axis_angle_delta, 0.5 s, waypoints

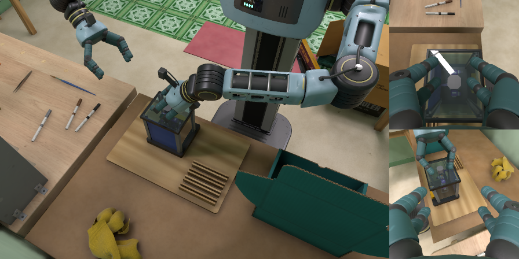R 451 -320 264, 28 76 -59, 94 -34 0, 80, tips 18 -48 131, 19 48 131, -19 48 131, -19 -48 131. L 462 -159 183, -1 -66 -75, -100 1 0, 46, tips 19 31 131, 19 -31 131, -19 -30 131, -19 29 131. Base. Camera 884 183 870, -47 -27 -84, -46 89 -3

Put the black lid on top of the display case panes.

right position: 0.0 0.0 0.0; gripper: 8.0; thumb: 0.0 0.0 0.0; index: 0.0 0.0 0.0; middle: 0.0 0.0 0.0; ring: 0.0 0.0 0.0
left position: 0.0 2.2 4.8; gripper: 4.6; thumb: 0.0 0.0 0.0; index: 0.0 0.0 0.0; middle: 0.0 -0.1 0.0; ring: 0.0 0.2 0.0
base: 0.0 0.0 0.0
